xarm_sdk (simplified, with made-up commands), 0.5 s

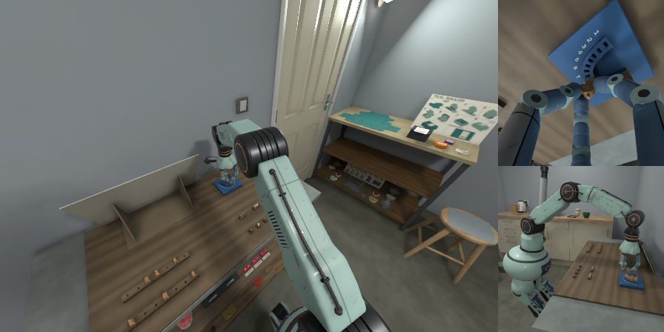R 581 -166 84, -4 -1 -100, 36 -93 -1, 11, tips 0 -7 146, 21 12 146, -8 5 146. Base. Camera 41 154 650, 60 -51 -61, -64 -77 0
arm.set_servo_cartesian([580.7, -165.9, 83.9, -179.6, 2.3, 21.4])
arm.set_gripper_position(68)
arm.move_thumb(0.0, -7.5, 146.4)
arm.move_index(21.0, 12.1, 146.4)
arm.move_middle(-7.9, 4.9, 146.0)
base.move(0.0, 0.0, 0.0)

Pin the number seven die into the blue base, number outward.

arm.set_servo_cartesian([579.7, -168.4, 66.2, -179.6, 2.3, 21.3])
arm.set_gripper_position(56)
arm.move_thumb(0.0, -6.4, 145.9)
arm.move_index(19.7, 11.1, 145.8)
arm.move_middle(-7.0, 4.2, 145.4)
base.move(-0.1, 0.1, 0.0)
